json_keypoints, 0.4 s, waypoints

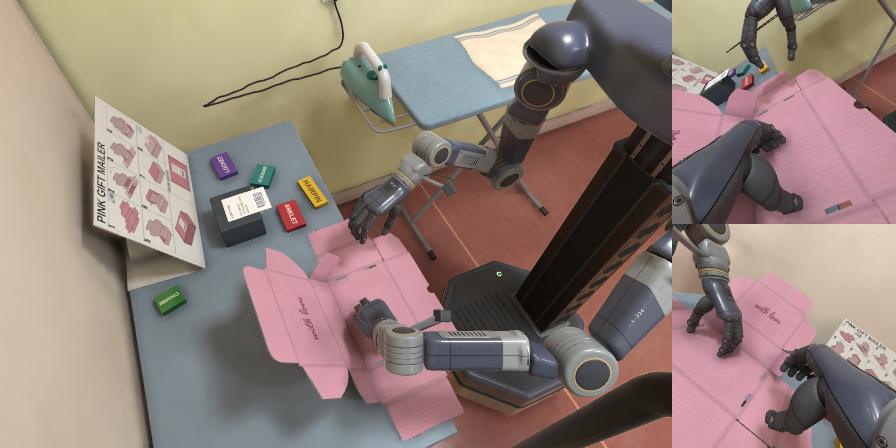R 496 -159 94, 36 18 -92, 91 17 38, 59, tips 15 10 124, 21 84 125, 4 84 125, -12 85 122, -27 87 109. L 559 34 17, -13 -2 -99, -8 100 -1, 78, tips 11 -1 124, 21 -94 126, 4 -93 124, -12 -95 122, -27 -94 107. Base. Camera 773 357 954, -20 -55 -81, -92 38 -3
{"right": {"points": [452.8, -179.9, 204.2, 459.6, -165.6, 78.9, 531.5, -151.9, 109.4], "thumb": [15.2, 9.6, 124.3], "index": [21.4, 83.6, 125.4], "middle": [4.1, 84.1, 125.3], "ring": [-12.4, 85.1, 121.7], "little": [-27.2, 87.2, 108.8]}, "left": {"points": [574.3, 37.0, 136.3, 554.8, 82.9, 16.7, 562.9, -14.7, 18.0], "thumb": [11.0, -0.7, 124.4], "index": [21.3, -94.0, 125.8], "middle": [3.5, -93.3, 123.9], "ring": [-12.4, -94.9, 121.6], "little": [-27.2, -93.9, 107.4]}, "base": [0.0, 0.0, 0.000]}

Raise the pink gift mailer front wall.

{"right": {"points": [437.1, -166.3, 196.9, 447.7, -155.4, 71.4, 518.5, -140.3, 103.8], "thumb": [15.3, 9.5, 124.3], "index": [21.4, 83.7, 125.4], "ring": [-12.5, 85.0, 121.7]}, "left": {"points": [572.4, 38.2, 122.9, 550.0, 85.1, 4.2, 558.1, -12.9, 4.6], "thumb": [15.5, -1.3, 124.9], "index": [21.3, -94.1, 125.8], "middle": [3.8, -93.9, 125.2], "ring": [-12.4, -95.0, 121.6], "little": [-27.5, -95.0, 107.0]}}
